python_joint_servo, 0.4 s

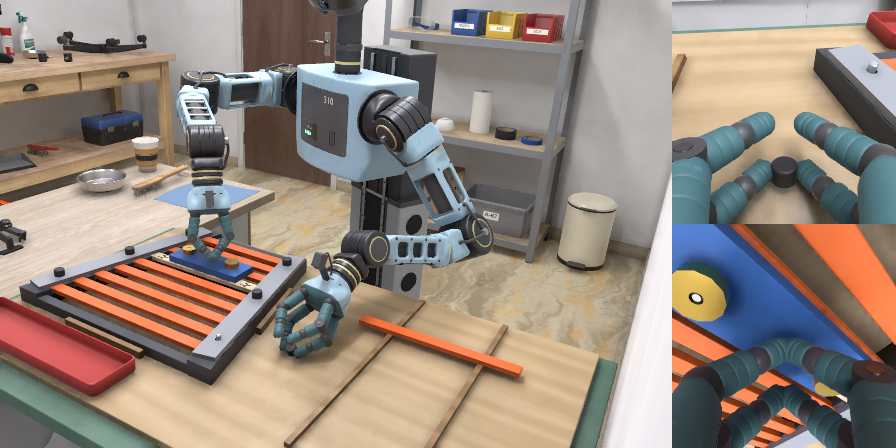R joints 93 -3 -99 72 -86 61 95, 477 168 75, 13 35 -93, -94 34 0, 0, tips 19 -2 129, 19 6 129, -19 4 130, -19 -4 130. L joints -27 27 25 125 -164 43 -70, 472 463 42, 86 27 -44, 30 -95 0, 11, tips 19 14 131, 19 -14 131, -19 -15 131, -19 15 131. Torso joints 658. Base. Camera 903 1178 587, -54 -75 -38, -82 57 4
right.servo_j([1.624, -0.061, -1.725, 1.248, -1.504, 1.062, 1.655])
right.gripper.move(0.000)
right.move_thumb(0.019, -0.002, 0.129)
right.move_index(0.019, 0.006, 0.129)
right.move_middle(-0.019, 0.004, 0.130)
right.move_ring(-0.019, -0.004, 0.130)
left.servo_j([-0.467, 0.466, 0.436, 2.178, -2.861, 0.753, -1.214])
left.gripper.move(0.011)
left.move_thumb(0.019, 0.014, 0.131)
left.move_index(0.019, -0.014, 0.131)
left.move_middle(-0.019, -0.015, 0.131)
left.move_ring(-0.019, 0.015, 0.131)
torso.move(0.658)
base.move(0.000, 0.000, 0.000)

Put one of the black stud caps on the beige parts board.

right.servo_j([1.607, -0.062, -1.736, 1.243, -1.515, 1.042, 1.653])
right.move_thumb(0.019, 0.033, 0.097)
right.move_index(0.019, -0.041, 0.076)
right.move_middle(-0.019, -0.041, 0.074)
right.move_ring(-0.019, 0.041, 0.074)
left.servo_j([-0.470, 0.462, 0.436, 2.179, -2.861, 0.751, -1.218])
left.move_thumb(0.019, 0.014, 0.132)
left.move_index(0.019, -0.014, 0.132)
left.move_middle(-0.019, -0.008, 0.129)
left.move_ring(-0.019, 0.007, 0.129)
torso.move(0.657)
